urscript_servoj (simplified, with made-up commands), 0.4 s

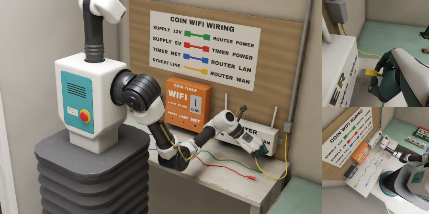R joints 22 8 76 -39 -79 113, 541 -420 66, 49 -17 -85, -23 -97 6, 4, tips 18 33 106, 18 60 108, 6 44 65, -10 42 57, -22 41 52. Torso joints 429. Base. Camera -978 -921 969, 76 51 -41, 56 -83 2
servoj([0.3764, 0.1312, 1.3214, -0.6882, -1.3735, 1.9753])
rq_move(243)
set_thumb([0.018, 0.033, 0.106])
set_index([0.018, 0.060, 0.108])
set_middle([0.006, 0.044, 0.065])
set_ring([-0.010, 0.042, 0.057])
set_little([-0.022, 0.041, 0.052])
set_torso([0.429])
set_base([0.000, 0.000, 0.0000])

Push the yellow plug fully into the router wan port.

servoj([0.3871, 0.1440, 1.3119, -0.6506, -1.3398, 1.8911])
rq_move(255)
set_thumb([0.018, 0.036, 0.104])
set_index([0.019, 0.056, 0.106])
set_ring([-0.010, 0.043, 0.057])
set_little([-0.021, 0.041, 0.052])
